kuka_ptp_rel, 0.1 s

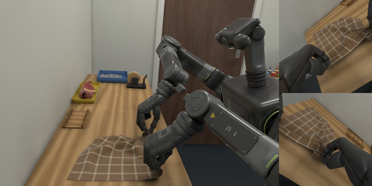R joints 139 28 -104 123 -102 69 -85, 472 -14 841, -6 10 -99, 99 12 -5, 0, tips 16 41 123, 23 55 125, 5 54 124, -10 43 56, -22 42 51. L joints 122 64 -86 133 77 -78 68, 469 191 840, -6 -10 -99, -99 9 5, 0, tips 15 -47 121, 24 -50 124, 5 -46 121, -10 -43 56, -22 -42 51. Torso joints 98. Base. Camera 578 722 1231, -8 -95 -32, -100 7 6

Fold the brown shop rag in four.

R: PTP_REL {A1 -0.03, A2 -0.40, A3 0.18, A4 1.60, A5 0.19, A6 0.75, A7 1.63}
L: PTP_REL {A1 -0.19, A2 0.58, A3 0.16, A4 1.86, A5 0.33, A6 -0.71, A7 1.07}
